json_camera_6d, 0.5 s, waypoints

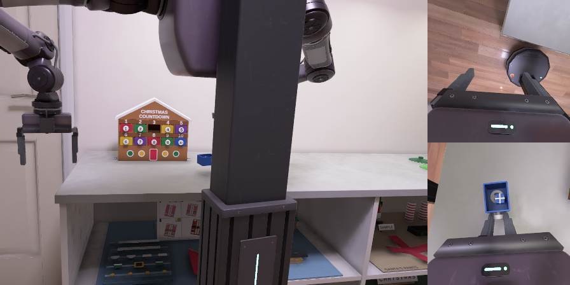R 12 62 1278, -45 89 -3, -46 -20 87, 20. L -433 43 871, -6 98 20, 93 -2 38, 110. Base. Camera 372, 6 -98 -20
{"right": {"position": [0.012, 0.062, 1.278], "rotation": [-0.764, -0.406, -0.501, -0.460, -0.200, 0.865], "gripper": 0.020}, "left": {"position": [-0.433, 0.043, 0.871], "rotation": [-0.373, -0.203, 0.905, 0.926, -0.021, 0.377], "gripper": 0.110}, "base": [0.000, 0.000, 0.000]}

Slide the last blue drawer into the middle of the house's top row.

{"right": {"position": [-0.066, 0.022, 1.275], "rotation": [-0.855, -0.518, 0.023, 0.139, -0.185, 0.973], "gripper": 0.012}, "left": {"position": [-0.433, 0.043, 0.871], "rotation": [-0.373, -0.203, 0.905, 0.926, -0.020, 0.377], "gripper": 0.110}, "base": [0.000, 0.000, 0.000]}
